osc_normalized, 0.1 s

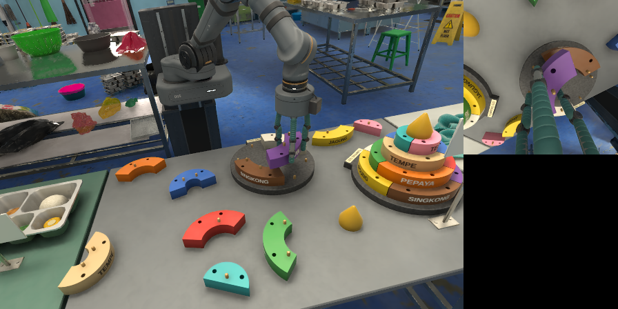R 511 299 117, -2 -1 -100, 18 -98 1, 67. Base. Camera 1134 49 582, -81 9 -57, 18 98 -10

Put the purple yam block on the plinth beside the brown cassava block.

[-0.009, 0.077, -0.041, 0.001, 0.001, 0.046, 0.10, 0.000, 0.000, 0.000]
